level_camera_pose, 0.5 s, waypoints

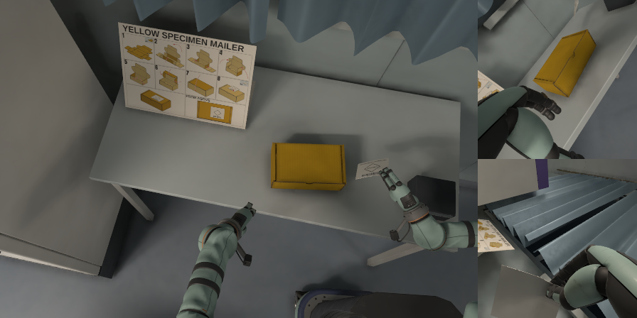R 402 1083 357, -36 42 83, -38 -88 28, 0, tips 12 38 103, 14 45 104, 4 45 104. L 20 1144 230, 6 100 -1, -46 2 -89, 60, tips 12 -3 105, 18 -75 105, 3 -76 105. Base. Camera 2070, 0 94 35, 100 0 0
R600771339464542583462412528000t500500500i500500500m500500500 L505786307506600499454502411060t500500500i500500500m500500500 B500500500

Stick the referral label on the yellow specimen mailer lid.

R578771347457535583456412515000t505518490i503487494m501492496 L505786307506600499454502411061 B500499500
